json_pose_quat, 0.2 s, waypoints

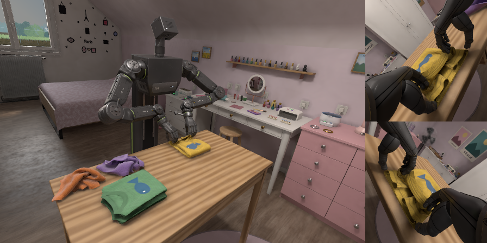R 304 -66 833, 10 3 -99, 93 36 11, 36, tips 12 15 104, 18 64 105, 3 64 105, -10 64 102, -23 65 92. L 304 74 832, 10 -4 -99, -92 38 -11, 37, tips 12 -14 105, 17 -64 105, 3 -64 105, -11 -64 102, -24 -66 91. Base. Camera 1100 -755 1387, -67 64 -37, 67 74 8
{"right": {"position": [0.304, -0.066, 0.833], "rotation": [0.032, 0.563, 0.825, 0.042], "gripper": 0.036, "thumb": [0.012, 0.015, 0.104], "index": [0.018, 0.064, 0.105], "middle": [0.003, 0.064, 0.105], "ring": [-0.010, 0.064, 0.102], "little": [-0.023, 0.065, 0.092]}, "left": {"position": [0.304, 0.074, 0.832], "rotation": [0.030, -0.556, 0.829, -0.045], "gripper": 0.037, "thumb": [0.012, -0.014, 0.105], "index": [0.017, -0.064, 0.105], "middle": [0.003, -0.064, 0.105], "ring": [-0.011, -0.064, 0.102], "little": [-0.024, -0.066, 0.091]}, "base": [0.000, 0.000, 0.000]}

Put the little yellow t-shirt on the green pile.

{"right": {"position": [0.290, -0.065, 0.834], "rotation": [0.023, 0.560, 0.828, 0.030], "index": [0.018, 0.063, 0.105], "little": [-0.023, 0.066, 0.092]}, "left": {"position": [0.292, 0.074, 0.833], "rotation": [0.023, -0.553, 0.832, -0.035], "gripper": 0.038, "thumb": [0.013, -0.014, 0.104], "index": [0.018, -0.064, 0.106], "middle": [0.003, -0.065, 0.106], "ring": [-0.010, -0.064, 0.102], "little": [-0.023, -0.066, 0.091]}}
